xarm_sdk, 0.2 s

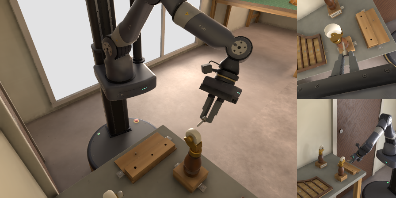R 617 108 207, 22 -53 -82, -97 -21 -12, 14. Base. Camera 951 -252 644, -71 33 -62, 43 90 -1
arm.set_servo_cartesian([617.2, 108.1, 206.7, -171.4, -34.4, -82.5])
arm.set_gripper_position(112)
base.move(0.0, 0.0, 0.0)

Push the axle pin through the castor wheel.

arm.set_servo_cartesian([634.8, 114.4, 208.6, -177.1, -44.6, -74.8])
arm.set_gripper_position(3)
base.move(0.0, 0.1, 0.0)
